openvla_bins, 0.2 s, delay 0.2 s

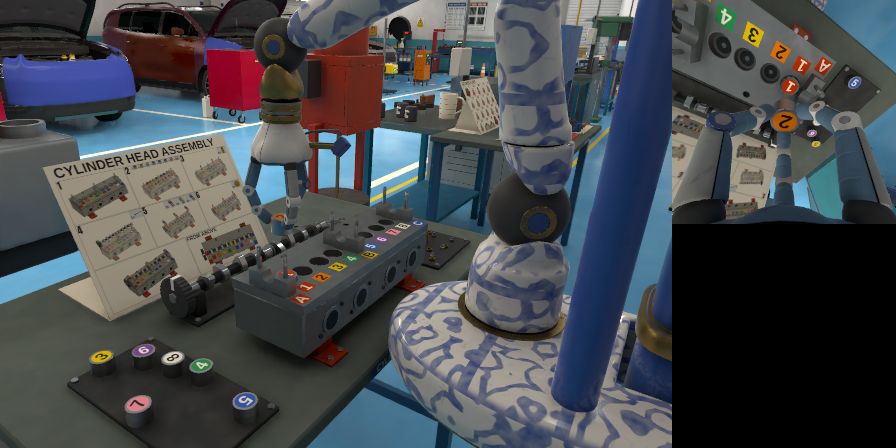R -85 -13 778, -3 93 37, -57 28 -77, 29, tips 0 -21 146, 20 12 146, -20 11 146. Base. Camera 507, 2 -93 -37

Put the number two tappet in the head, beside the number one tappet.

130 147 138 129 142 133 26 128 128 128 128 128 128 128 128 128 128 128 128
